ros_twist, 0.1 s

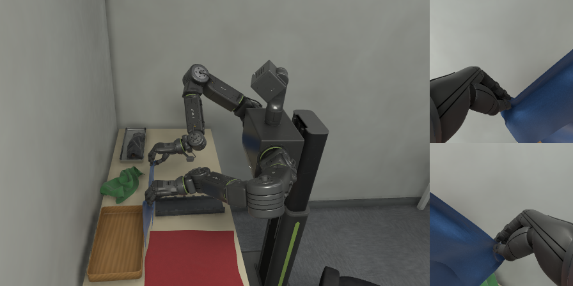R 517 9 302, 53 1 -85, 85 0 53, 0, tips 11 32 103, 17 42 105, 3 41 105, -11 39 102, -23 40 92. L 517 220 301, 53 -6 -84, -85 0 -53, 0, tips 13 -32 105, 19 -41 105, 4 -41 105, -10 -38 102, -23 -40 92. Base. Camera 458 1088 1069, -14 -84 -52, -99 12 7

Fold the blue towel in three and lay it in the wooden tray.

right_twist: {linear: {x: 0.000, y: 0.000, z: 0.000}, angular: {x: 0.00, y: 0.00, z: 0.00}}
right_gripper: {position: 0.000}
right_thumb: {thumb_x: 0.000, thumb_y: 0.000, thumb_z: 0.000}
right_index: {index_x: 0.000, index_y: 0.000, index_z: 0.000}
right_middle: {middle_x: 0.000, middle_y: 0.000, middle_z: 0.000}
right_ring: {ring_x: 0.000, ring_y: 0.000, ring_z: 0.000}
right_little: {little_x: 0.000, little_y: 0.000, little_z: 0.000}
left_twist: {linear: {x: 0.000, y: 0.000, z: 0.000}, angular: {x: 0.00, y: 0.00, z: 0.00}}
left_gripper: {position: 0.000}
left_thumb: {thumb_x: 0.000, thumb_y: 0.000, thumb_z: 0.000}
left_index: {index_x: 0.000, index_y: 0.000, index_z: 0.000}
left_middle: {middle_x: 0.000, middle_y: 0.000, middle_z: 0.000}
left_ring: {ring_x: 0.000, ring_y: 0.000, ring_z: 0.000}
left_little: {little_x: 0.000, little_y: 0.000, little_z: 0.000}
cmd_vel: {linear: {x: -0.006, y: 0.028}, angular: {z: 0.08}}
